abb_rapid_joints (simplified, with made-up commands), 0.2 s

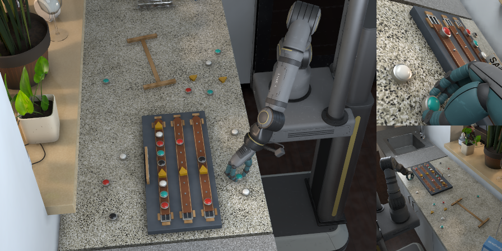R joints -86 21 -21 116 -47 26 88, 298 379 17, -1 0 -100, 94 33 -1, 18, tips 13 25 104, 20 56 105, 5 56 105. Torso joints 578. Base. Camera 526 1553 1481, -5 -69 -72, -100 9 -3
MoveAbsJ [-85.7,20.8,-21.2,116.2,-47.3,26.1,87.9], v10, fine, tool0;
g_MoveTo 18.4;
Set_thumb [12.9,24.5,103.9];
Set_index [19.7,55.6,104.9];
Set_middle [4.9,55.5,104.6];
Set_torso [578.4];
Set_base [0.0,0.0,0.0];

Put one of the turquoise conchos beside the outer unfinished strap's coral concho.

MoveAbsJ [-79.5,23.3,-18.0,107.2,-39.9,30.7,78.9], v200, fine, tool0;
g_MoveTo 3.9;
Set_thumb [13.7,35.7,100.6];
Set_index [18.7,49.0,103.1];
Set_middle [4.9,49.8,102.7];
Set_base [0.2,0.0,0.0];
